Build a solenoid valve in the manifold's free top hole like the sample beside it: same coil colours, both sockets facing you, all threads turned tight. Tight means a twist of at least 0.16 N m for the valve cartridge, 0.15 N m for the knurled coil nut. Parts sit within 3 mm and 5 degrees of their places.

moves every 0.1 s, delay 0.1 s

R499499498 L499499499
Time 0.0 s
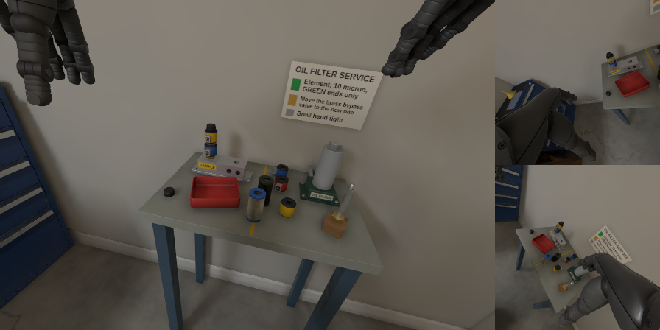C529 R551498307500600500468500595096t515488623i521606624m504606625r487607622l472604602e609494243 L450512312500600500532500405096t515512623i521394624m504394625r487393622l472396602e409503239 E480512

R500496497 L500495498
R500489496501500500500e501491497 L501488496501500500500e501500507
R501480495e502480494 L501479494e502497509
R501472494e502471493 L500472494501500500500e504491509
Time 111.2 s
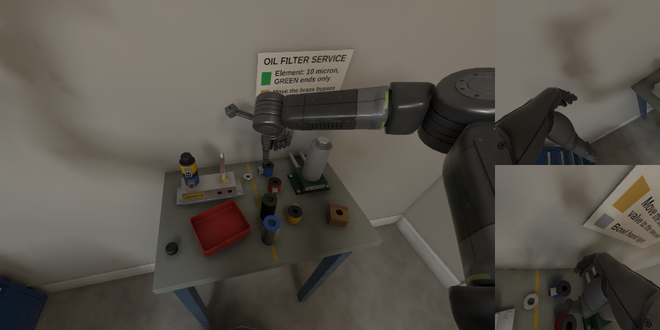C544 R521603370500600499540500592054t515512624i523582625m506581625r490540566l479539560e581535315 L388529312500600500521500402096t515512623i521394624m504394625r487393622l472396602e369534237 E488538

hold
hold
hold
R501500500
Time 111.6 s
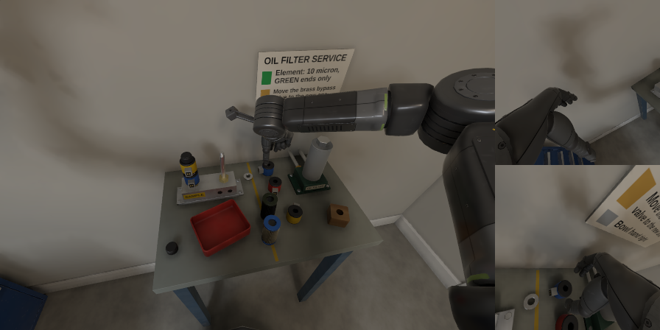C544 R521604370500600500540500592054t515512624i523581625m506581625r490540566l479539560e581535315 L388529311500600500521500402096t515512623i521394624m504394625r487393622l472396602e369534237 E488538

R501503500
R501509500
R501515500500499500500
R501520500
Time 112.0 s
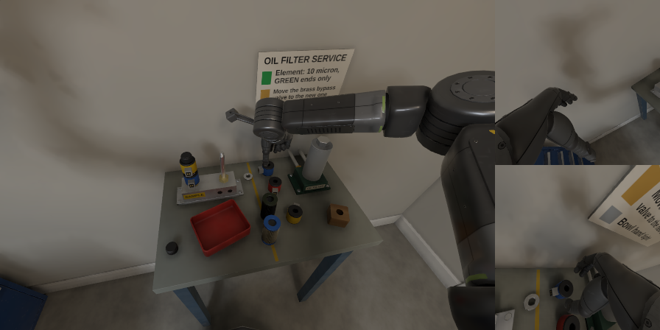C544 R521607370500600500540500592054t515512624i523581625m506581625r490540566l479539560e581536315 L388529311500600500521500402096t515512623i521394624m504394625r487393622l472396602e369534237 E488538

R501522500499499501500
R501520499
R501516499t500503500i500497500m500498500
R501510499i500499500m500499500
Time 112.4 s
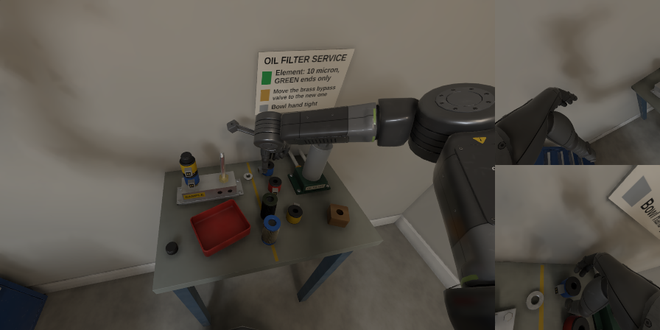C544 R521615370500600499539501592054t515512624i523581625m506581625r490540566l479539560e580540316 L388529311500600500521500402096t515512623i521394624m504394625r487393622l472396602e369534237 E488538

R501505499t500510500i500496500m500496500r500500498l500501498
Rt500500501i500499500m501500500r500500499l501500500
Rt500507500i500495500m500496500r500500499l500500499
R501499500t500501500i500498500m500498500r500500501l500500501
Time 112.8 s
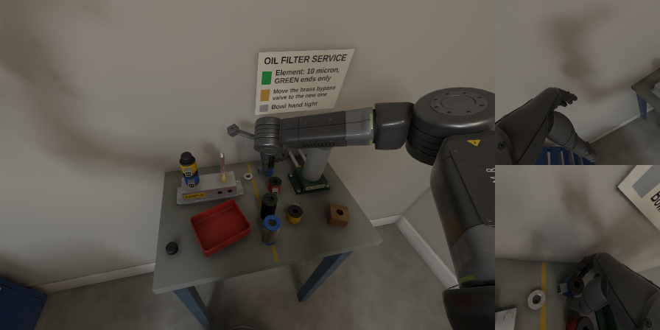C544 R521617370500600499538501592046t515517625i523578625m506579625r490540565l479539559e580542316 L388529311500600500521500402096t515512623i521394624m504394625r487393622l472396602e369534237 E488538

Rt500504500i500495500m500495500
Rt500504500i500495500m500496500
Rt500499500m500496500
Ri500495500m500496500
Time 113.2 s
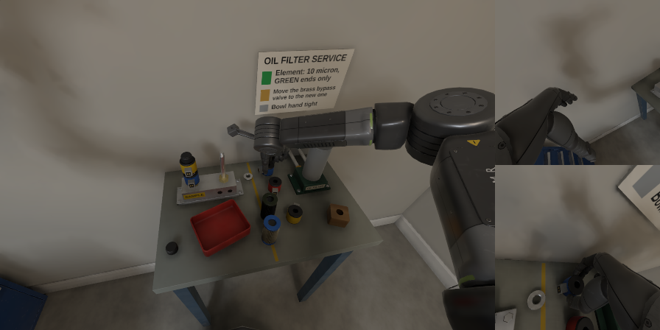C544 R521617371500600499539501592037t515521625i523573625m506573625r490540566l478539560e580542316 L388529311500600500521500402096t515512623i521394624m504394625r487393622l472396602e369534237 E488538

Ri500499500m500496500
Rm500496500
Ri500501500m500496500
Rt500506499i500497499m500499499
Rt501513498i500493499m500496499r500500497l501500498
